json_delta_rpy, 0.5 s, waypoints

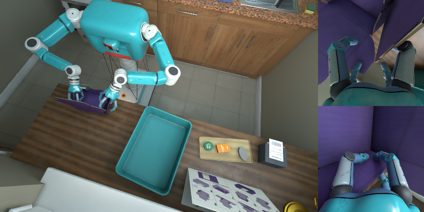R 561 -125 39, 71 11 -70, 60 -61 52, 13, tips 0 -16 121, 15 0 122, 0 10 119, -8 0 120. L 558 129 144, 57 -39 -72, -71 20 -67, 78, tips 0 47 123, 46 0 123, 0 -44 123, -47 0 123. Base. Camera 851 541 991, -40 -11 -91, -27 96 1

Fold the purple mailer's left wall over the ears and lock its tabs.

{"right": {"position": {"x": 0.1, "y": -1.1, "z": -9.6}, "rotation": {"roll": -0.3, "pitch": 1.1, "yaw": 0.6}, "grip": 0.00, "thumb": {"thumb_x": 0.0, "thumb_y": 26.0, "thumb_z": -19.9}, "index": {"index_x": -38.9, "index_y": 0.0, "index_z": -36.9}, "middle": {"middle_x": 0.0, "middle_y": -33.1, "middle_z": -32.8}, "ring": {"ring_x": 33.8, "ring_y": 0.0, "ring_z": -35.8}}, "left": {"position": {"x": -0.5, "y": -8.4, "z": 5.4}, "rotation": {"roll": -1.6, "pitch": 0.7, "yaw": 5.4}, "grip": 0.66, "thumb": {"thumb_x": 0.0, "thumb_y": -0.1, "thumb_z": 0.0}, "index": {"index_x": -0.2, "index_y": 0.0, "index_z": 0.1}, "middle": {"middle_x": 0.0, "middle_y": -5.2, "middle_z": 0.0}, "ring": {"ring_x": 0.8, "ring_y": 0.0, "ring_z": 0.0}}}
